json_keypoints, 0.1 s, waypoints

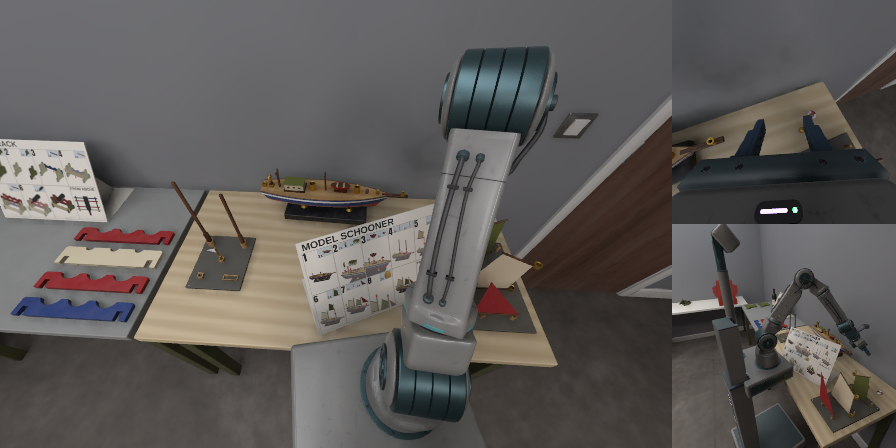R 569 -322 243, 53 -38 -75, -48 -87 10, 54. Base. Head -7 51. Camera -1 140 801, 62 -8 -78, -13 -99 0
{"arm": {"points": [504.4, -276.0, 333.2, 586.5, -289.5, 239.2, 550.7, -353.8, 246.2]}, "base": [0.0, 0.0, 0.000], "head": [-0.130, 0.889]}

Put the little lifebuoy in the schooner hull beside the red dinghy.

{"arm": {"points": [506.7, -292.7, 326.9, 583.6, -312.4, 229.6, 540.3, -372.1, 235.6]}, "base": [-0.4, 0.0, 0.000], "head": [-0.129, 0.887]}
